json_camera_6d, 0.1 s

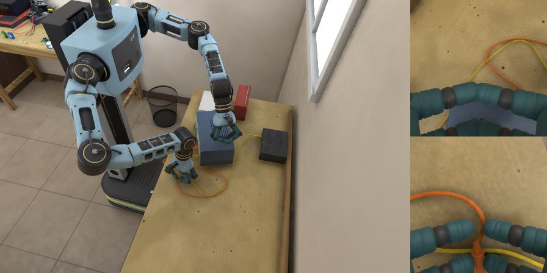R -99 173 1079, -11 75 65, -78 -47 41, 6, tips 19 -11 109, 19 11 109, -19 12 109, -19 -12 109. L 86 30 1029, 13 94 31, -97 18 -16, 0, tips 19 3 108, 19 -6 110, -19 -5 107, -19 5 107. Base. Camera 946, 2 -64 -77
{"right": {"position": [-0.099, 0.173, 1.079], "rotation": [-0.612, 0.460, -0.643, -0.783, -0.470, 0.408], "gripper": 0.006, "thumb": [0.019, -0.011, 0.109], "index": [0.019, 0.011, 0.109], "middle": [-0.019, 0.012, 0.109], "ring": [-0.019, -0.012, 0.109]}, "left": {"position": [0.086, 0.030, 1.029], "rotation": [0.204, 0.277, -0.939, -0.970, 0.184, -0.157], "gripper": 0.000, "thumb": [0.019, 0.003, 0.108], "index": [0.019, -0.006, 0.110], "middle": [-0.019, -0.005, 0.107], "ring": [-0.019, 0.005, 0.107]}, "base": [0.000, 0.000, 0.000]}

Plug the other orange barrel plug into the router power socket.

{"right": {"position": [-0.100, 0.176, 1.082], "rotation": [-0.611, 0.455, -0.647, -0.782, -0.471, 0.407], "gripper": 0.006, "thumb": [0.019, -0.011, 0.109], "index": [0.019, 0.011, 0.109], "middle": [-0.019, 0.008, 0.108], "ring": [-0.019, -0.008, 0.108]}, "left": {"position": [0.086, 0.030, 1.029], "rotation": [0.204, 0.277, -0.939, -0.970, 0.184, -0.157], "gripper": 0.000, "thumb": [0.019, -0.008, 0.098], "index": [0.019, 0.013, 0.091], "middle": [-0.019, 0.010, 0.093], "ring": [-0.019, -0.010, 0.094]}, "base": [0.000, 0.000, 0.000]}
